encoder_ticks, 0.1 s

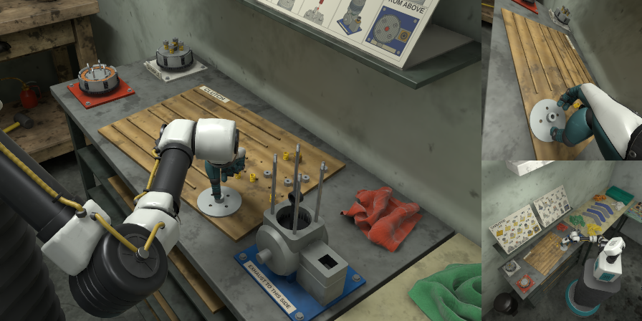R joints -12 49 112 48 -56 -2, 405 -384 68, 0 0 -100, 95 30 0, 42, tips 15 18 124, 24 76 126, 6 75 125, -10 40 66, -21 39 60. Torso joints 449. Base. Camera -324 -729 759, 73 29 -61, 37 -93 0
1915,2600,3320,2594,1413,2030,42,15,18,124,24,76,126,6,75,125,-10,40,66,-21,39,60,449,0,0,2048

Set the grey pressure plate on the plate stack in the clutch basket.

1922,2586,3312,2589,1407,2019,42,15,18,124,24,76,125,6,75,125,-10,40,66,-21,39,60,449,0,0,2048
